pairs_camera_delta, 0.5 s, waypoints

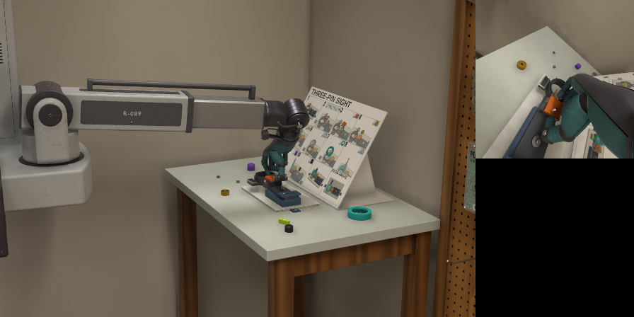R 103 61 2257, 2 99 17, -39 -15 91, 23, tips 16 19 106, 16 77 105, 6 36 85, -8 30 74, -18 32 67. Base. Camera 733, 0 -96 -28

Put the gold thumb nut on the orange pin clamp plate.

position x=-1 y=-8 z=-2 grip=-1 thumb thumb_x=+0 thumb_y=+1 thumb_z=-1 index index_x=+0 index_y=-2 index_z=+0 middle middle_x=+0 middle_y=+0 middle_z=+1 ring ring_x=-1 ring_y=+1 ring_z=+3 little little_x=+1 little_y=+1 little_z=+3
